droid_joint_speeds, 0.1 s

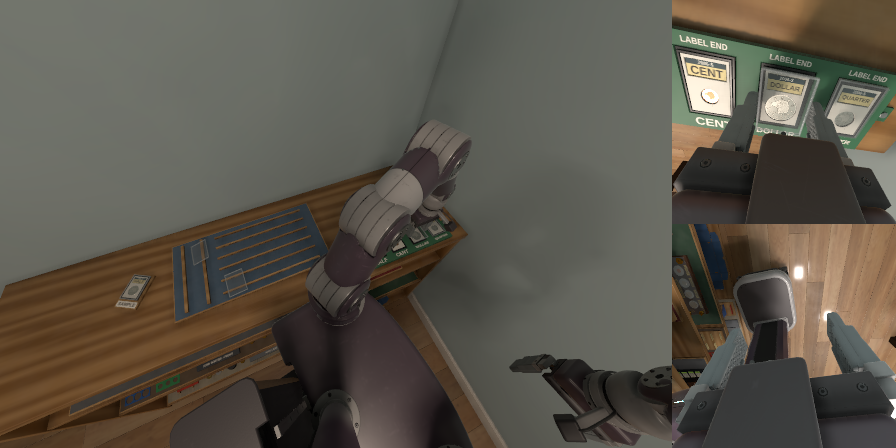R joints -3 -11 24 126 0 41 3, 304 -175 192, 0 0 -100, 0 -100 0, 94. L joints 13 31 29 88 0 31 69, 457 282 39, 0 0 -100, 99 -14 0, 57. Torso joints 731. Base. Head 59 56. Camera -21 61 735, 29 47 -83, 85 -52 0

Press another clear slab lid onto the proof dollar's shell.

[0.00, 0.00, 0.00, 0.00, 0.00, 0.00, 0.00, 0.00, 0.00, 0.00, 0.00, 0.00, 0.00, 0.00, 0.00, 0.50, 0.000, 0.000, 0.000, 0.00, 0.00, 0.00]
